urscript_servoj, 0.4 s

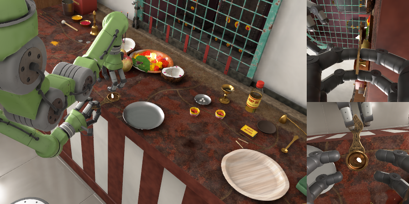R joints -27 20 43 42 128 143 65, 524 42 99, -12 1 -99, 7 100 0, 48, tips 18 -32 131, 18 32 131, -18 32 131, -18 -32 131. L joints -51 -12 12 59 41 84 -75, 477 53 26, 97 16 16, 16 2 -99, 0, tips 18 8 130, 18 -5 130, -18 -5 129, -18 5 129. Torso joints 664. Camera -97 -704 832, 60 49 -64, 69 -72 10
servoj([-0.4666, 0.3530, 0.7461, 0.7259, 2.2265, 2.4921, 1.1431]) # right
rq_move(158) # right
set_thumb([0.018, -0.032, 0.131]) # right
set_index([0.018, 0.032, 0.131]) # right
set_middle([-0.018, 0.032, 0.131]) # right
set_ring([-0.018, -0.032, 0.131]) # right
servoj([-0.8874, -0.2146, 0.2015, 1.0303, 0.7166, 1.4595, -1.3164]) # left
rq_move(255) # left
set_thumb([0.018, 0.008, 0.130]) # left
set_index([0.018, -0.005, 0.130]) # left
set_middle([-0.018, -0.005, 0.129]) # left
set_ring([-0.018, 0.005, 0.129]) # left
set_torso([0.664])

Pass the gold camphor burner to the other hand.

rq_move(159) # right
servoj([-0.8538, -0.3252, 0.3071, 1.1888, 0.8644, 1.3122, -1.4222]) # left
set_thumb([0.018, -0.005, 0.121]) # left
set_index([0.018, 0.016, 0.115]) # left
set_middle([-0.018, 0.015, 0.114]) # left
set_ring([-0.018, -0.015, 0.115]) # left
